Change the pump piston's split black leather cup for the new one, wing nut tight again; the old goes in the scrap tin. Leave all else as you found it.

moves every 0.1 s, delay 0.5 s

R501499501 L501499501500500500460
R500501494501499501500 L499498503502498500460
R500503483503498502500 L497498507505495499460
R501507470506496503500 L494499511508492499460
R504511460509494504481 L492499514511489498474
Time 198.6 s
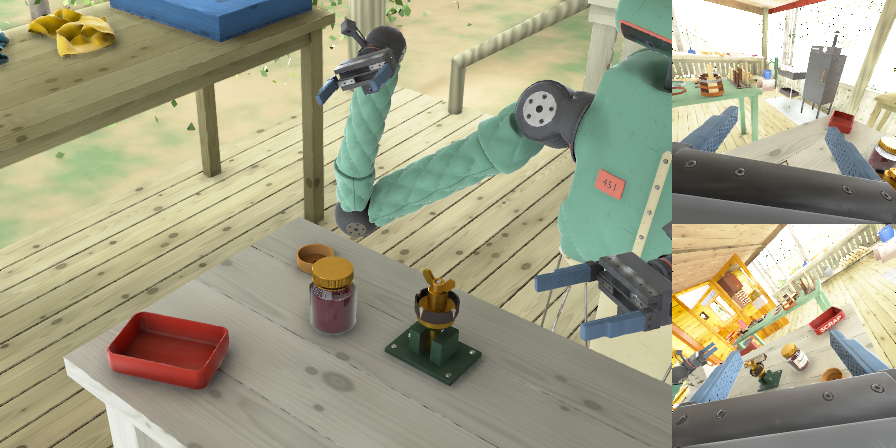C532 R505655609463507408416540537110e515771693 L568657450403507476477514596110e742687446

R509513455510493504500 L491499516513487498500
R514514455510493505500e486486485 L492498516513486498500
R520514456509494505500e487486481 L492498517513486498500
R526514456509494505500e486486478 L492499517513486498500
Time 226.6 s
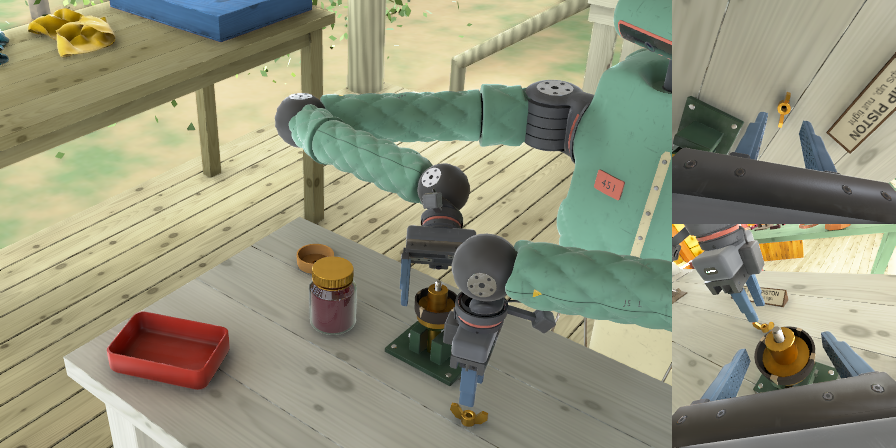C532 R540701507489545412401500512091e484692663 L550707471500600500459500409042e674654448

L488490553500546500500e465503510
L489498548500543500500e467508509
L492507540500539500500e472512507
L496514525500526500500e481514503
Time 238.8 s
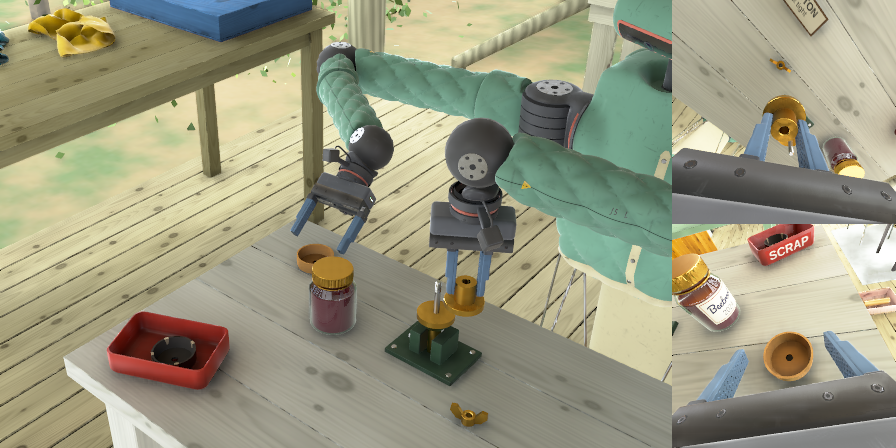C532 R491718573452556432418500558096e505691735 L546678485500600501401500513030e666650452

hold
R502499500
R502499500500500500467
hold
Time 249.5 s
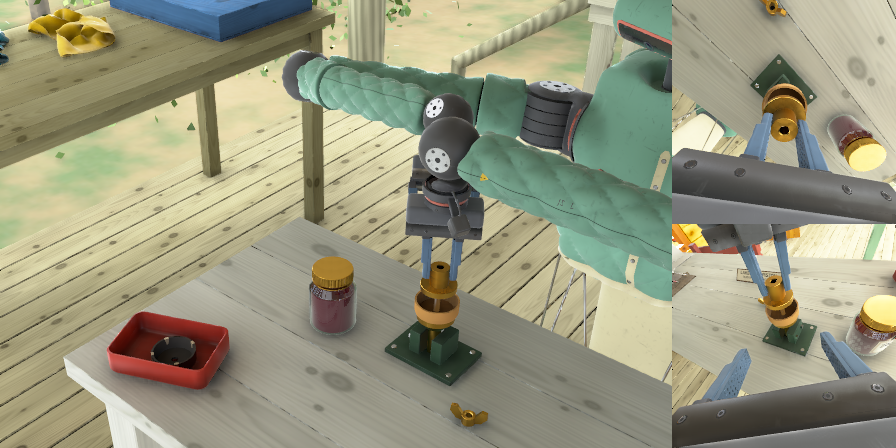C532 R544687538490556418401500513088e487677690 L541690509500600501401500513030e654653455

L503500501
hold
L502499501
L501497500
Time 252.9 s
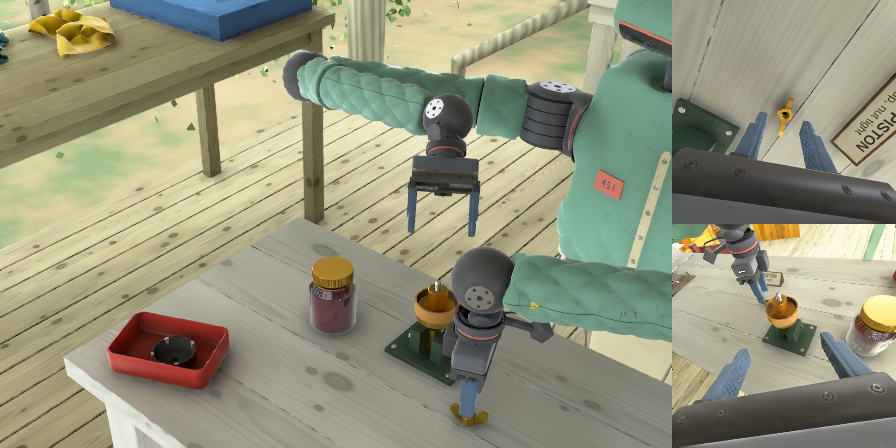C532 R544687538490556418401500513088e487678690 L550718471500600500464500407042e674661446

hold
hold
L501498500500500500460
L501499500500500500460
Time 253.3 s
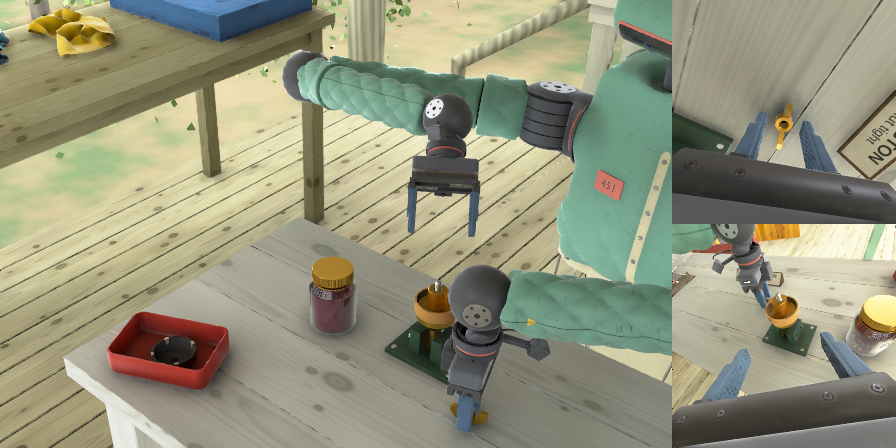C532 R544687538490556418401500513088e487677690 L550726471500600500461500408042e674664446

L501499500500500500460
L502499500500500500460
L502498500
hold
hold
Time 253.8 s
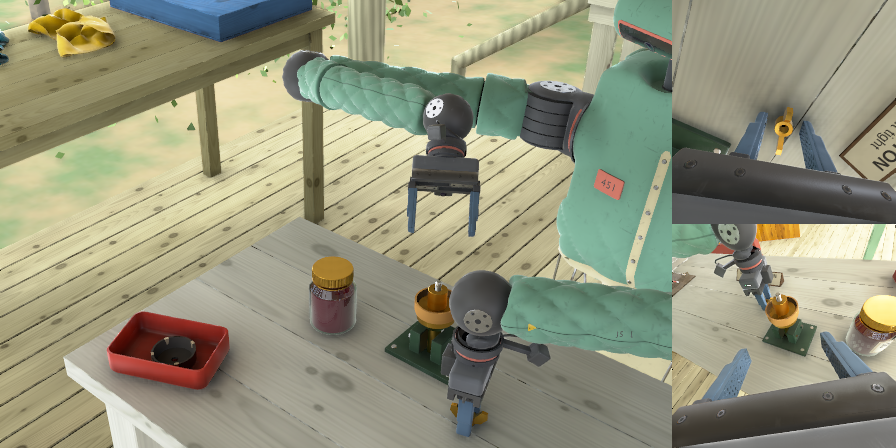C532 R544687538490556418401500513088e487678690 L550727471500600500461500408042e674664446

hold
hold
hold
L501486500
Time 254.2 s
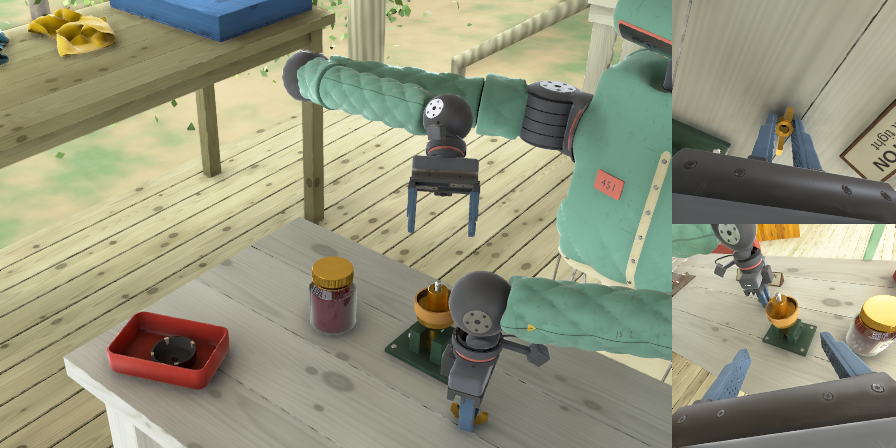C532 R544687538490556418401500513088e487678690 L550727471500600500461500408020e674664446

L501472500
L501457501e495483505
L502450502
L501444504
L500447507e490480508
L497449516e486478510
L494455528e481480511
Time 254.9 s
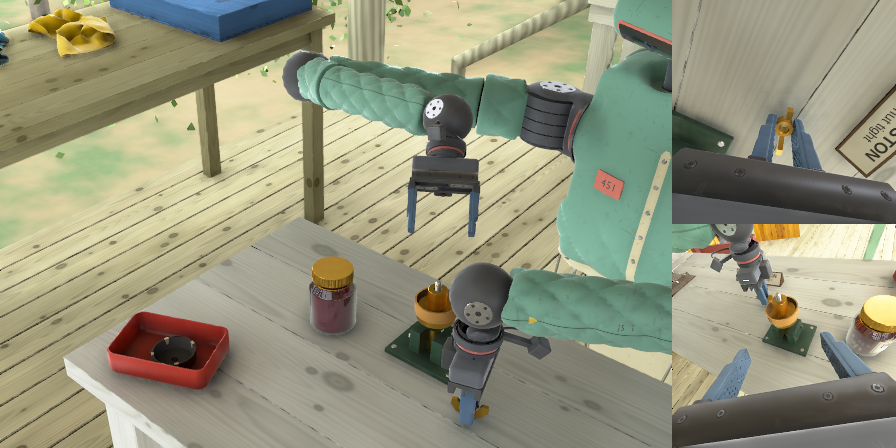C532 R544687538490556418401500513088e487678690 L550720471500600500461500408020e674660447

L492466539e477485511
L490475546e473485513
L489485551
L489491552
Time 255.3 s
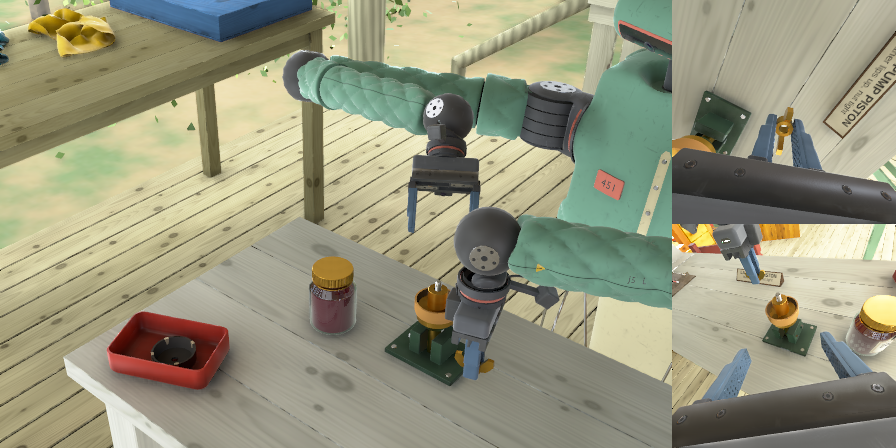C532 R544687538489556418401500513088e487678690 L549697473500600500461500408020e673649450

L491501545
L493507536e476500509
L497513521
L500513507
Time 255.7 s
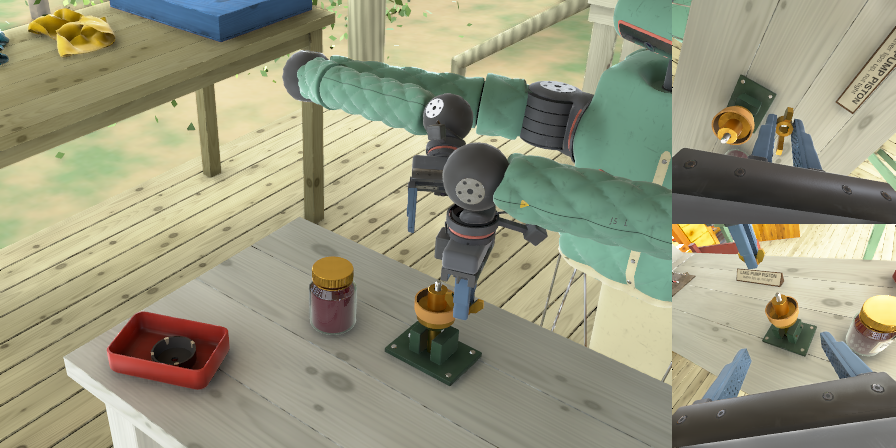C532 R544687538490556418401500513088e487678690 L545684490500600500461500408020e664641455

L502510500
hold
L501499500
hold
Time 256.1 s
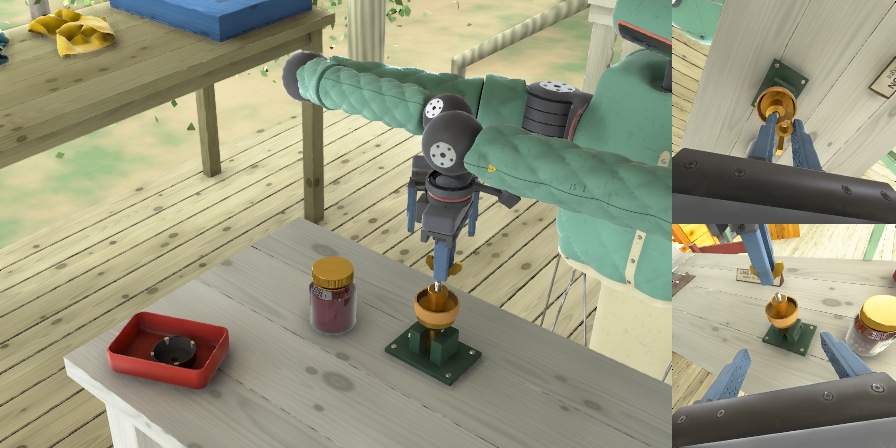C532 R544687538490556418401500513088e487677689 L541686508500600500461500408020e657640458

hold
hold
L502500500
L503501500
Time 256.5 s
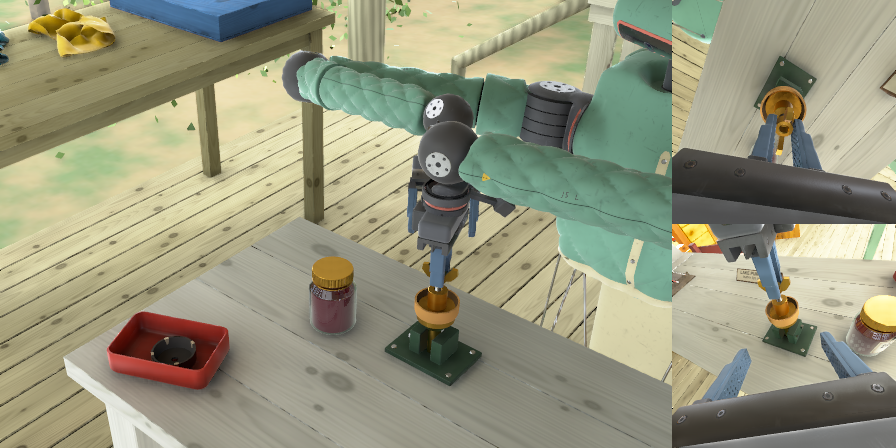C532 R544687538490556418401500513088e487677690 L541690508500600500461500408020e656642458

L502505500
L502508500500504500500
L502507500500523500500e493513498
L502502500500543500500e493516497
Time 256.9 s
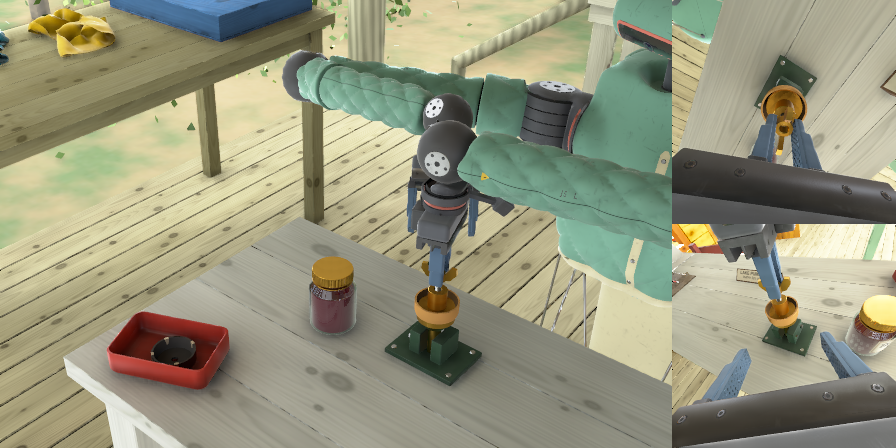C532 R544687538490556418401500513088e487677690 L540690509500600500461500408020e656642458

L502501500500553500500
L502501500500556500500e491521496
L502501500500556500500
L502501500500555500500e492519497
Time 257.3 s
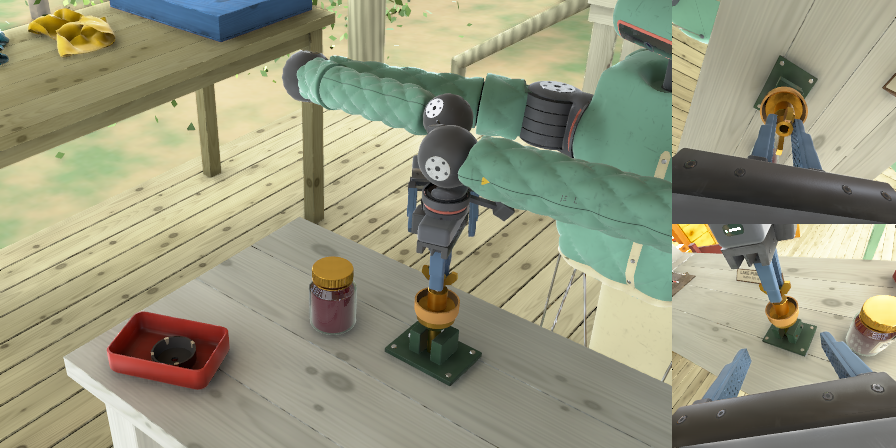C532 R544687538490556418401500513088e487678690 L540692509500600500456500410020e656644457

L502501500500555500500
L502500500500552500500e493516498
L502498500500533500500
L502495500
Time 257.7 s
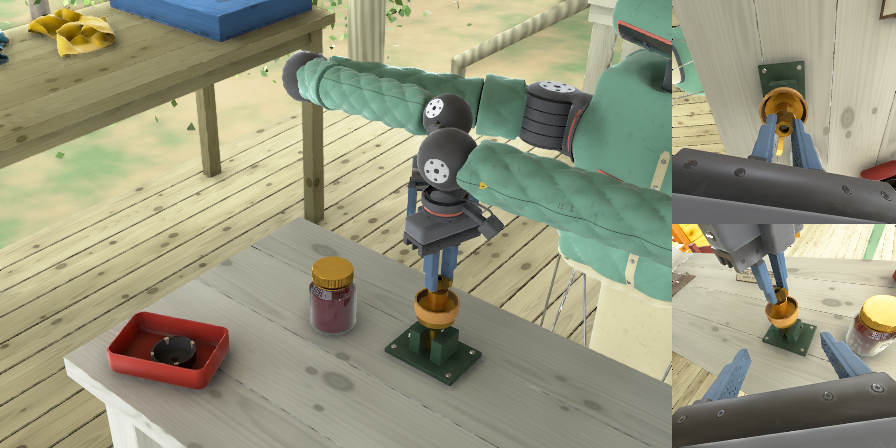C532 R544687538489556418401500513088e487677690 L540692509500600500406500466020e654651455

L502494500500502500500
hold
hold
L502496500
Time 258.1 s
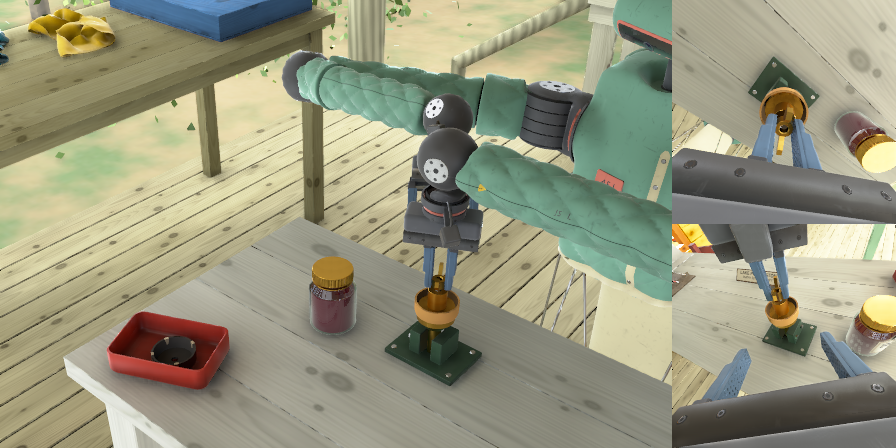C532 R544687538490556418401500513088e487677690 L540693509500600500408500540020e653655454

L502498500500500500540
L502498500500500500540
L502498500500500500540
L502499500500500500535
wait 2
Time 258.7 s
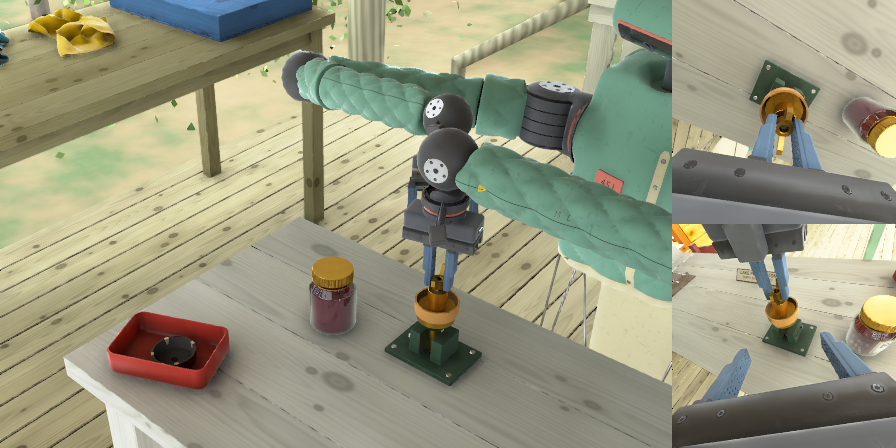C532 R544687538490556418401500513088e487677690 L540693509500600500410500544020e653656454

L503499501
L514497507500497500500
L525495513500494500500e511499496
L531495510500493501500e517499494
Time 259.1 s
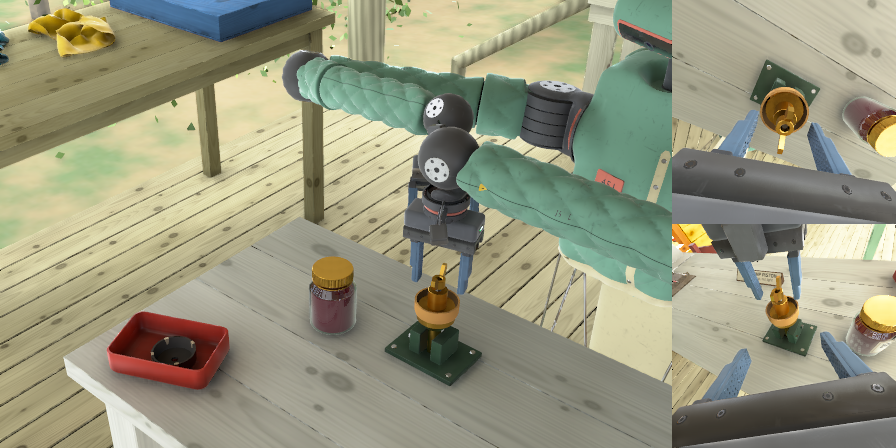C532 R544687538490556418401500513088e487677690 L541692509500600500410500544063e653656454

L531497502500492500500e519501493
L525499492501492500500e518504493
L519500484501492500500e518505493
L509500479500492500500e512505495
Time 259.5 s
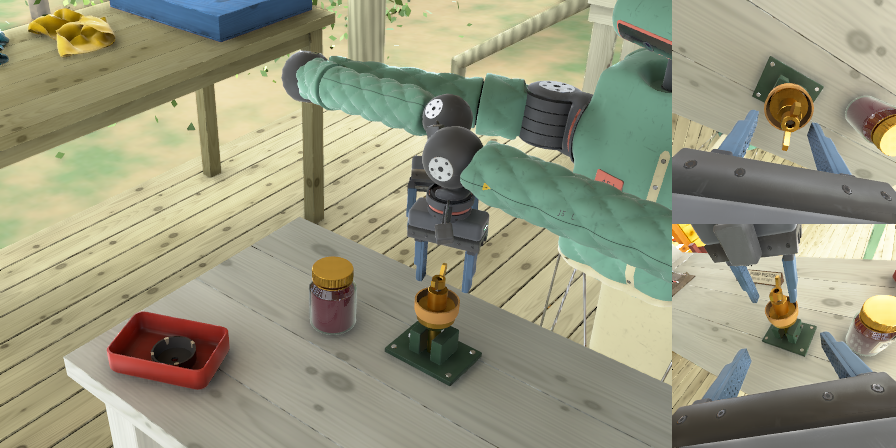C532 R544687538490556418401500513088e487677690 L545692511500600500408500540063e656655453

L500499479500492500500e503504498
L492499480500492500500e495505500
L486499483500493500500e489504502
L480499492500493500500e480501506
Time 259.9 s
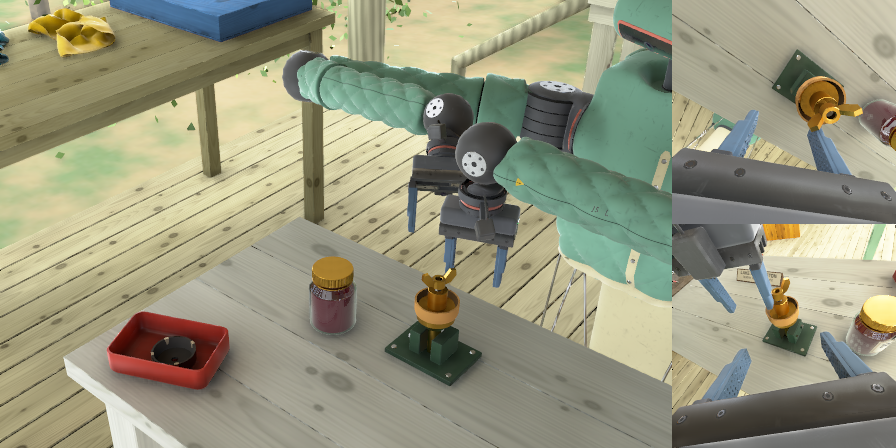C532 R544687538490556418401500513088e487678690 L556692509499600500404499529063e666654450

L477498503500492500500e473499509
L480498516500492500500e474498509
L487499523500492500500
L496499527499492501500
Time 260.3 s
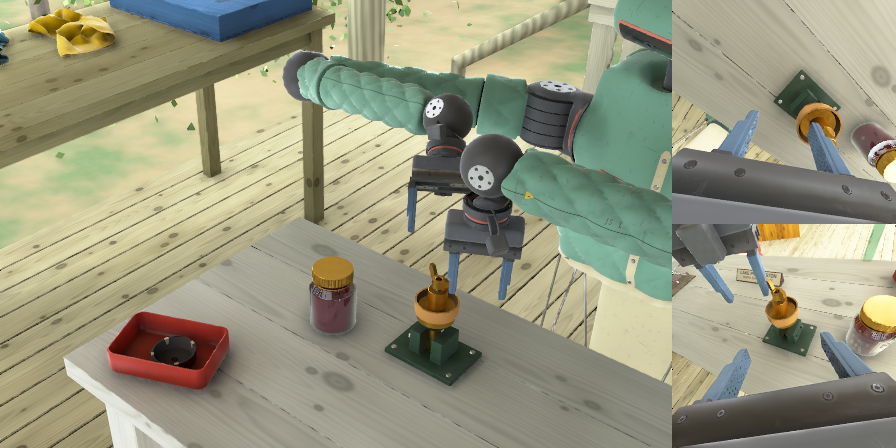C532 R544687538489556418401500513088e487678690 L552692501500600500402500518063e667655450

L503499528500492501500
L512498524500493500500
L520498519500493500500
L526498510500492500500e512499496
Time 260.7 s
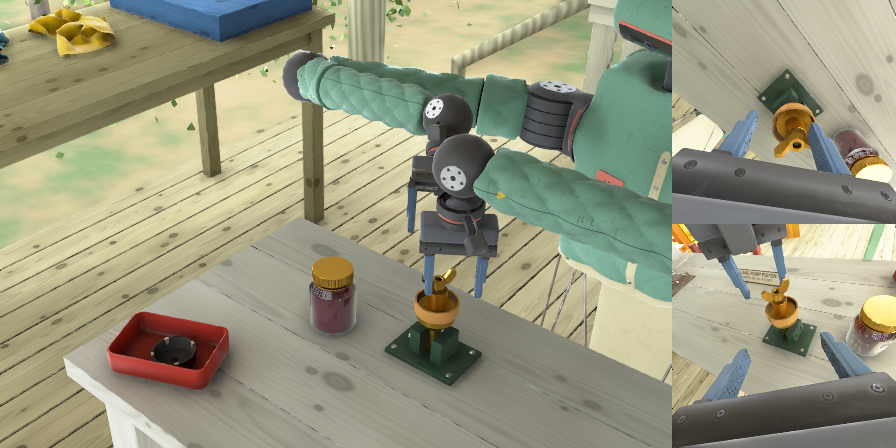C532 R544687538490556418401500513088e487677690 L544692505500600500400500507063e658653453

L527499501501492500500e517500494
L521499490501492500500e517503493
L513499481500493500500e514505494
L506499477500492500500
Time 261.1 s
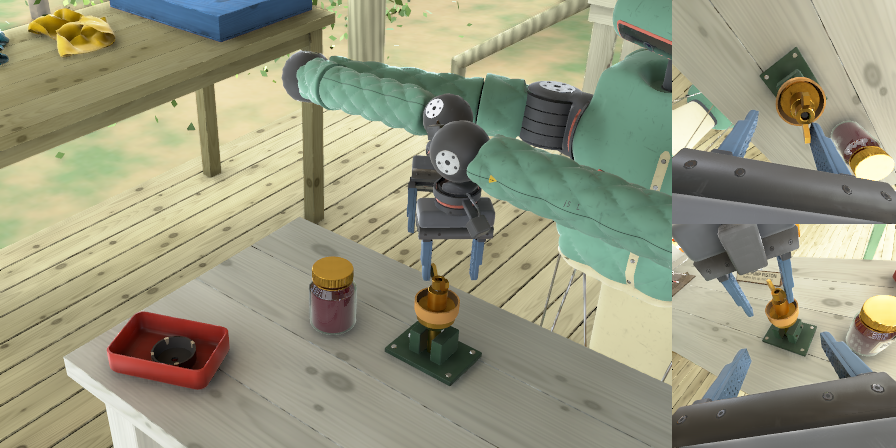C532 R544687538490556418401500513088e487677690 L547692516500600499400500495064e657651454

L501499477500492500500
L491499482500492500500
L481499488500492500500
L476499499500493500500
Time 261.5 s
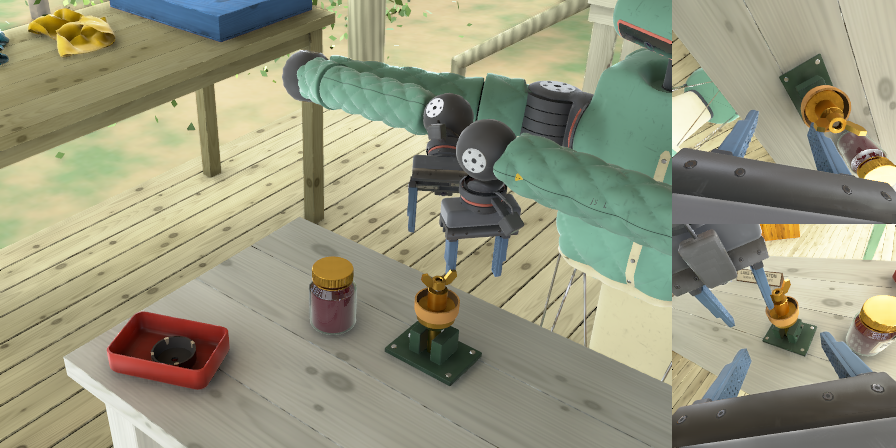C532 R544687538489556418401500513088e487677690 L556692513500600500401500484063e665650451

L476499508500492500500e472497510
L481499516499492500500
L488498523499493501500
L496499527500493501500
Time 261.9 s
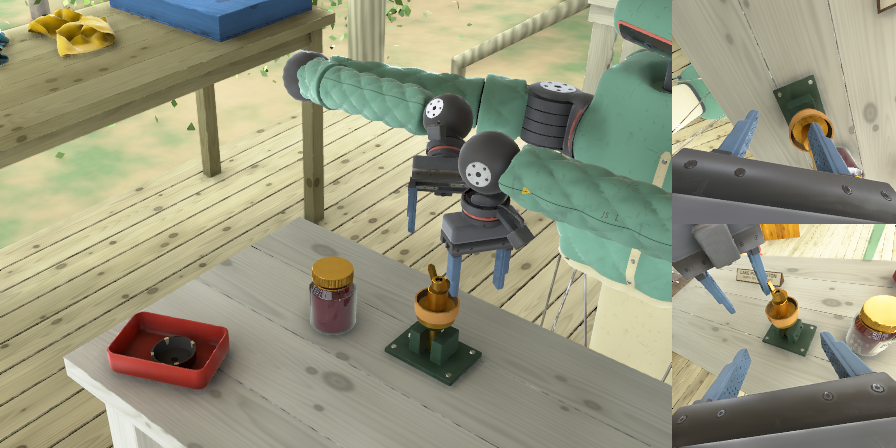C532 R544687538489556418401500513088e487678690 L552692505500600500404500472063e665651451

L504498527500492500500
L513498524500492500500e496496503
L521499517500493501500e506497499
L525499504501493501500e514501494
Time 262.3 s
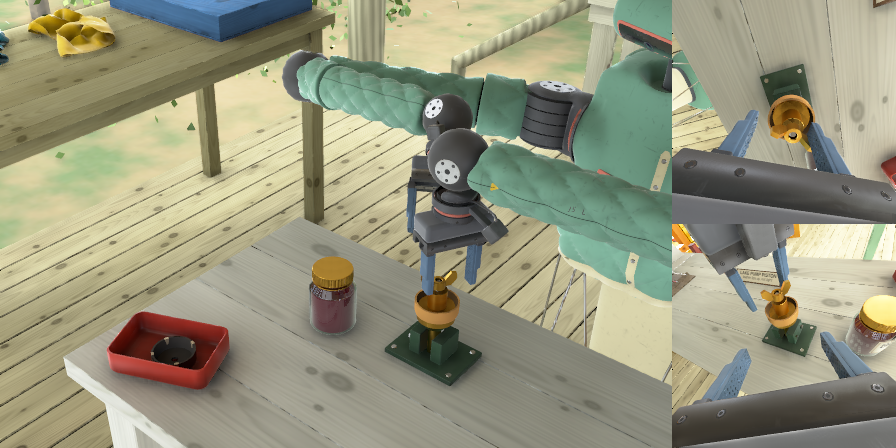C532 R544687538490556418401500513088e487678690 L543692511500600500408500462063e656649455

L524499493501492500500
L520498485500492499500
L515499482500492499500
L504499479500492500500
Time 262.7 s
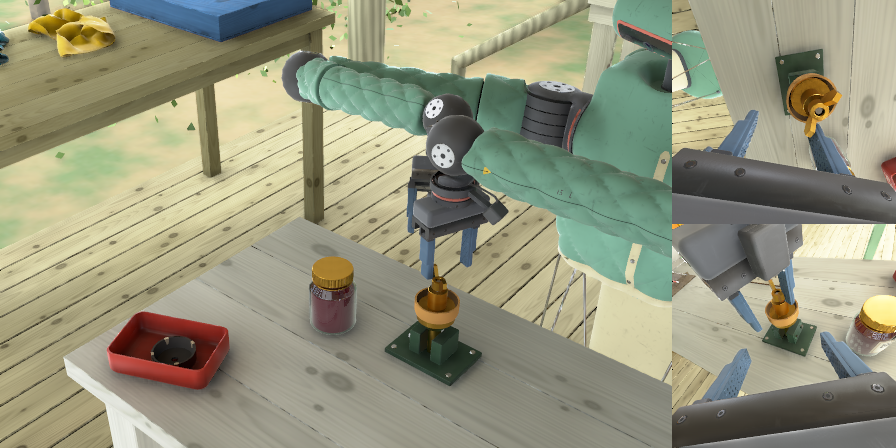C532 R544687538490556418401500513088e487677689 L547692520500600499413499451063e656646456

L494499478500492500500
L484499482500492500500e490502503
L478499489500493500500
L476499501500493500500
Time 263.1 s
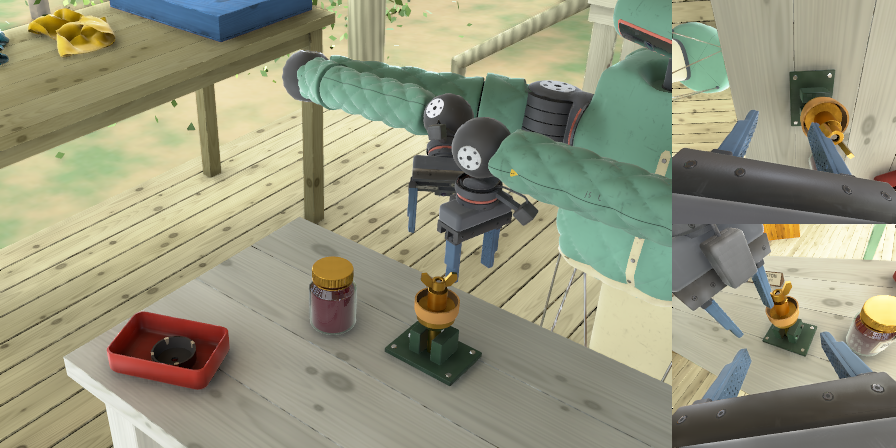C532 R544687538489556418401500513088e487677690 L555692516500600500419500442063e664647453

L478499512500492501500
L481499520499492501500
L485498524499492501500e474495512
L496498526500493500500e482494510
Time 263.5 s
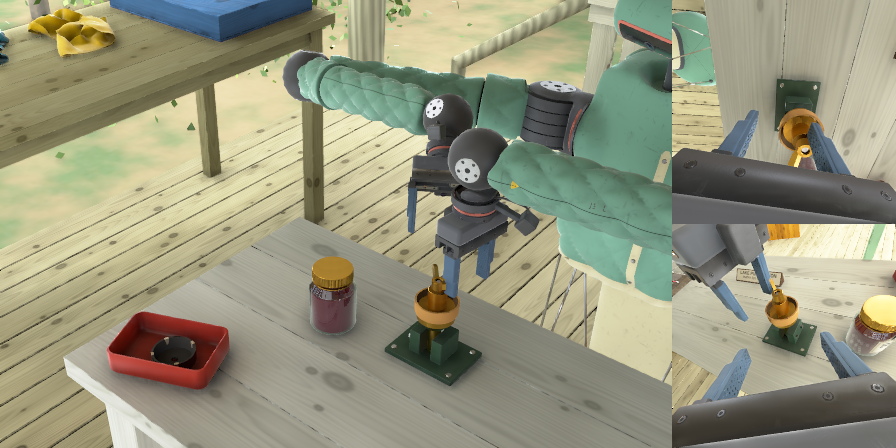C532 R544687538489556418401500513088e487678690 L549693508500600500426500433063e662647454

L508498525500493500500
L518499519500492500500
L523498511501492501500
L524499501501492501500
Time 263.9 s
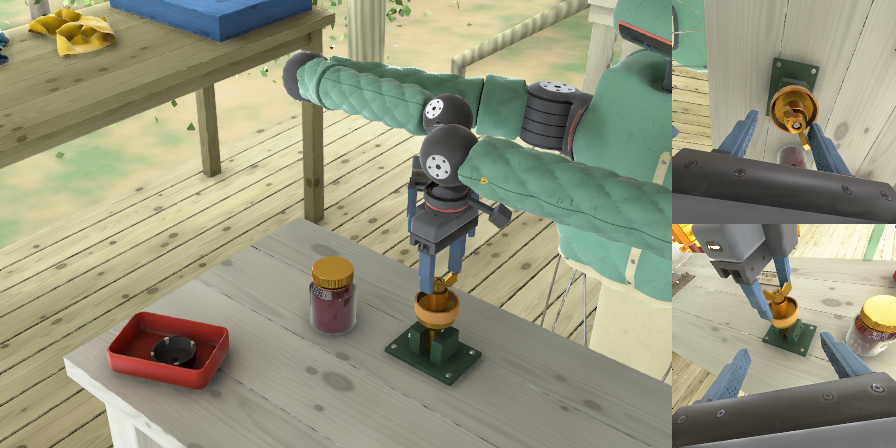C532 R544687538490556418401500513088e487677690 L540693515500600499435500424063e653645458

L522499492500492500500
L518499484500492499500e515502493
L511499479500493500500e513502494
L501499477500493500500
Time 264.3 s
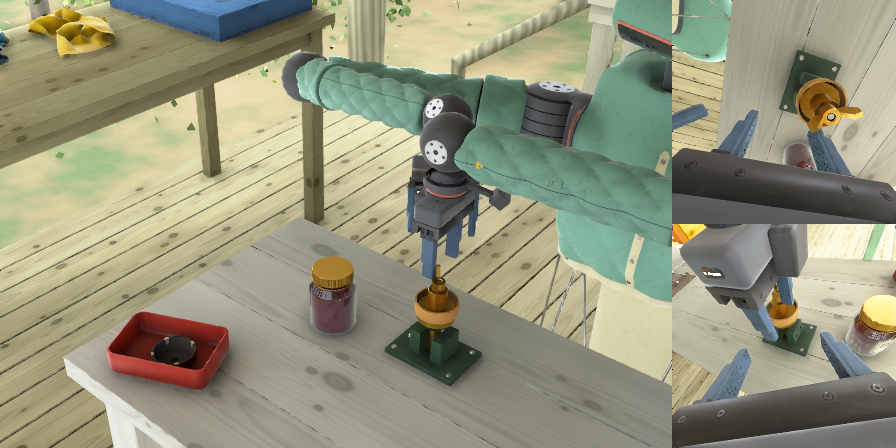C532 R544687538490556418401500513088e487677689 L545693523500600500443499418063e654642459

L491499478500492500500
L481499485500492500500
L475499494500492500500
L473499504500492500500
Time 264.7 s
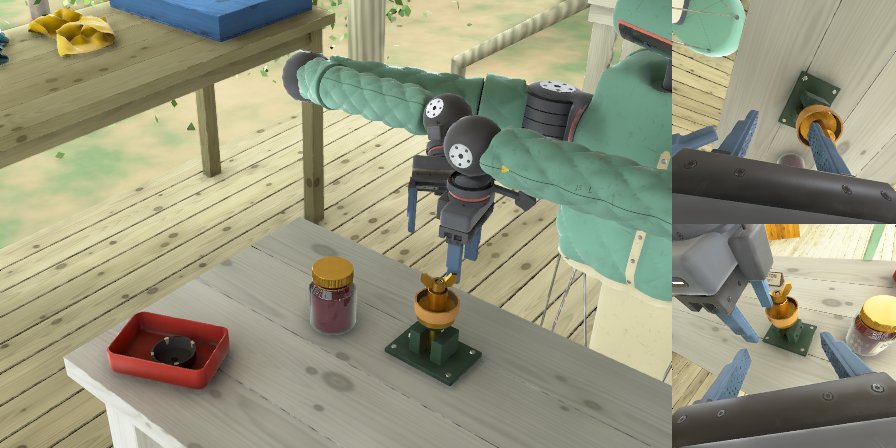C532 R544687538489556418401500513088e487677690 L552693517500600500453499412063e662642456

L476499510500493500500e472498513
L484499517499496500500
L493498518
L506499496500500501500
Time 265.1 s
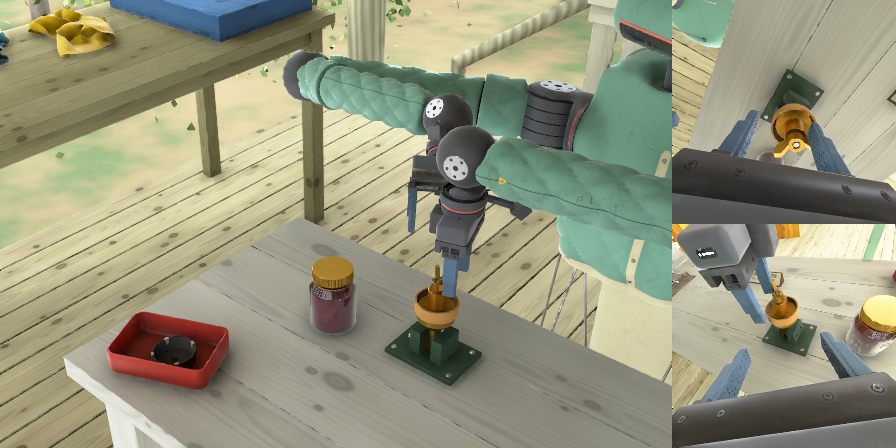C532 R544687538489556418401500513088e487677690 L544693511500600500463500407063e658643457

L516500472
L515500471
L507499488
Le494500502
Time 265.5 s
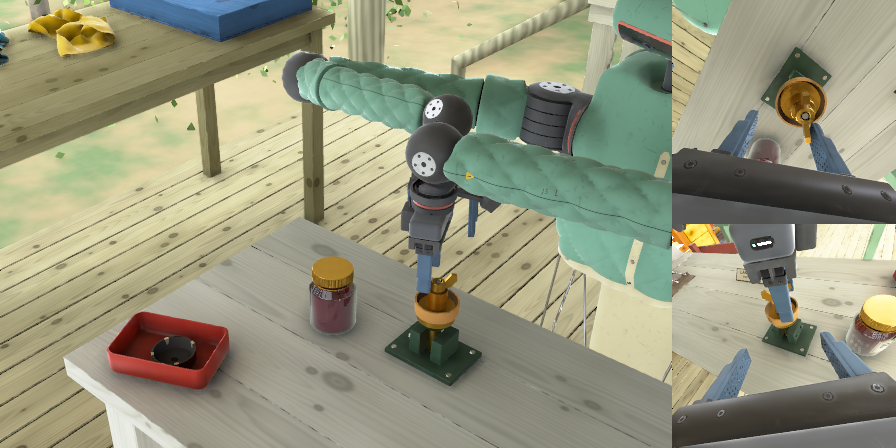C532 R544687538490556418401500513088e487678690 L536693517501600499470500405063e650641461

L500499503500500500460
L501498502500500500460
L502499499500500500460
L503498498500500500460
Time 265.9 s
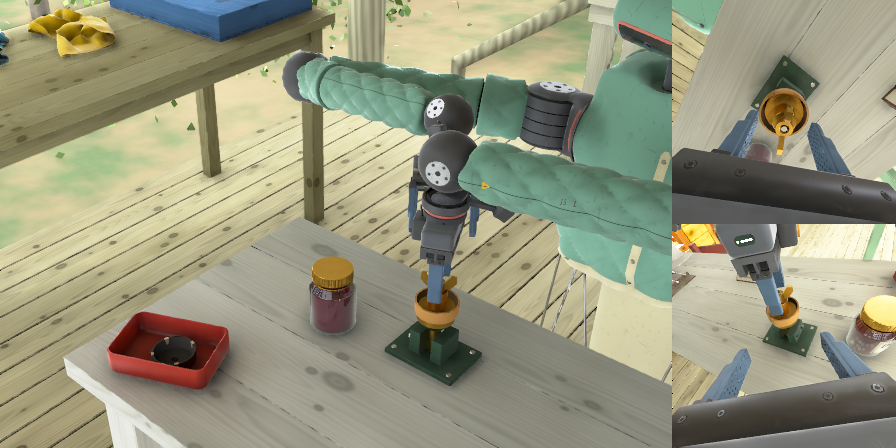C532 R545687538489556418401500513088e487678689 L541694508500600500470500405063e656643457

L502499499500500500465
hold
hold
hold
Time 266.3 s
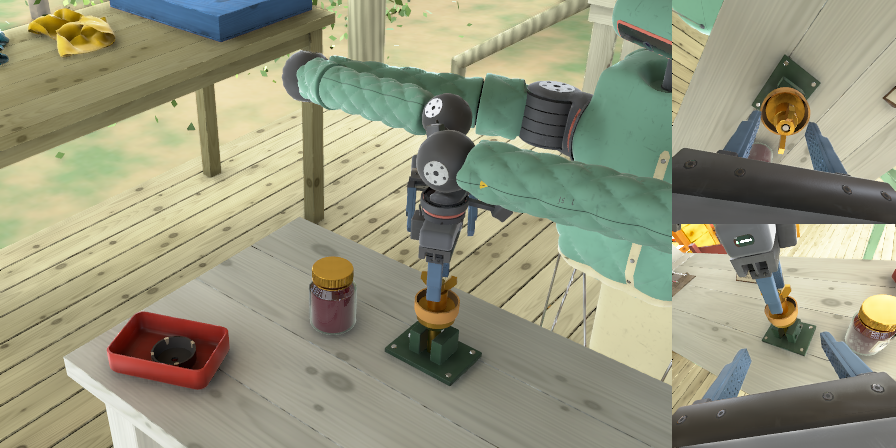C532 R544687539490556418401500513088e487677690 L540694509500600500470500405035e656642458

L501498500500517500500
L501498500500534500500e493515497
L501498500500542501500
L501498501500543501500e493513498
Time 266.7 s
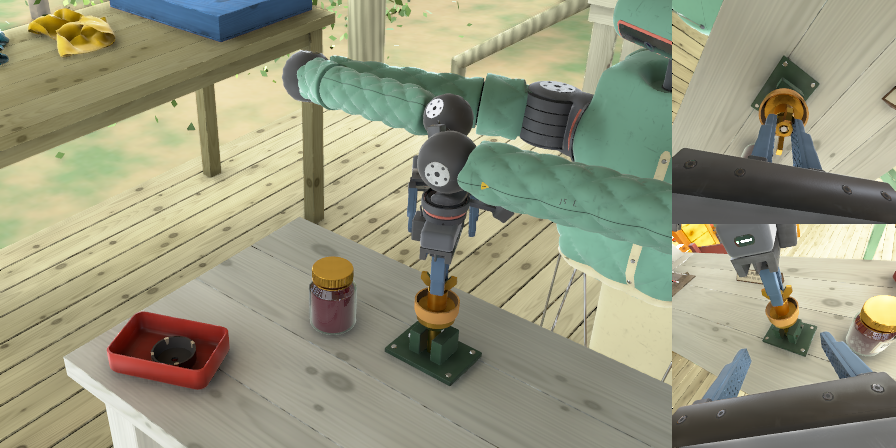C532 R544687538490556418401500513088e487677690 L541694509500600500470500405020e656642458

L501498501500543501500
L502498501500543501500
L502498501500542500500e492516498
L502498501500542500500
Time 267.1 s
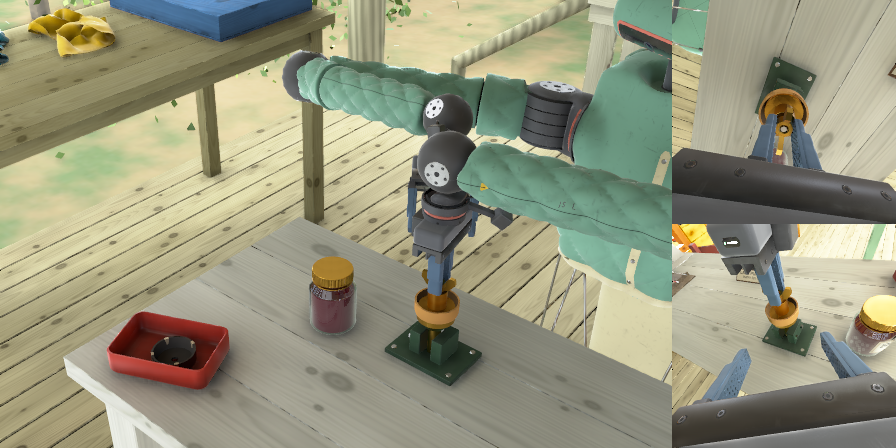C532 R544687538490556418401500513088e487678690 L541694509500600500436500424020e656646456

L502498501500543500500e494514498
L502499501500543500500
L502499501500543500500e493514499
L502499501501542500500
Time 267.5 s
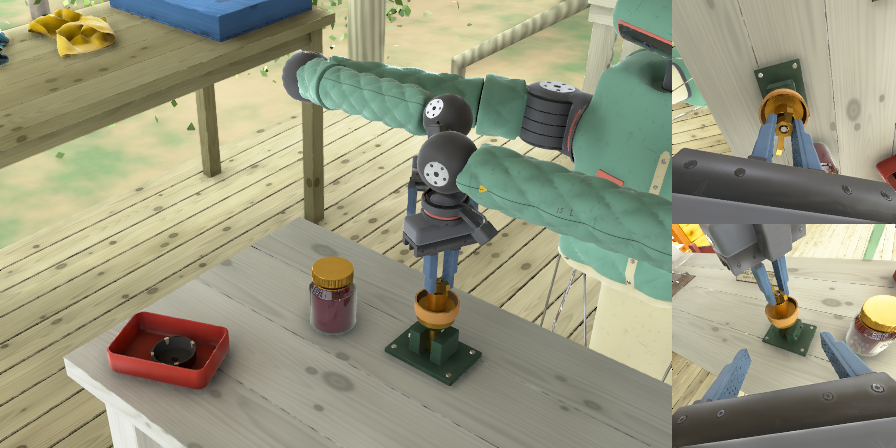C532 R544687538490556418401500513088e487677690 L540694509500600500403500475020e655651455

L502499501501543500500e493514499
L503499501501540500500
L503499501501526500500
hold
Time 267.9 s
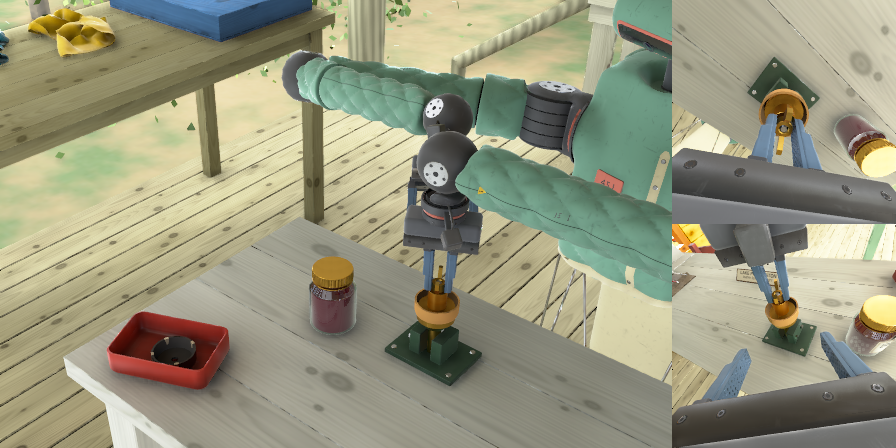C532 R544687538490556418401500513088e487677690 L540694509500600500407500537020e653655454

hold
hold
L503498501500517500500e494506501
L503498501500534500500
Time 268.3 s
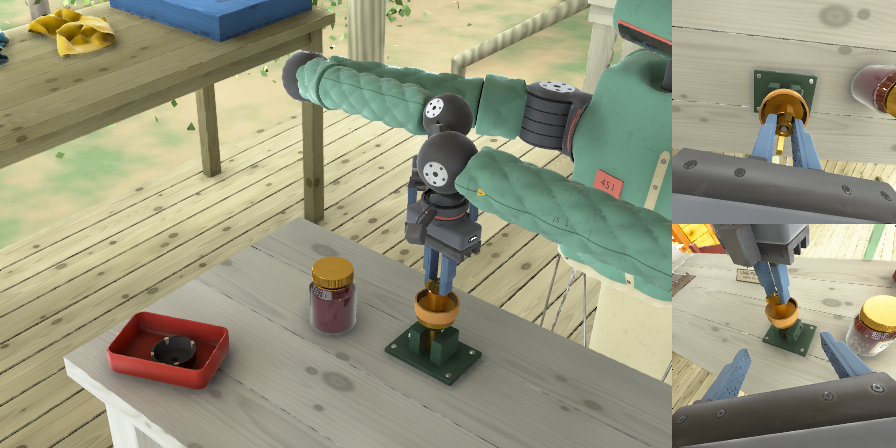C532 R544687538490556418401500513088e487677690 L540694509500600500438500578020e652659454

L503498501501541500500e493512500
L503498501500541500500
L502499500500543500500
L501499500500540500500e493510501
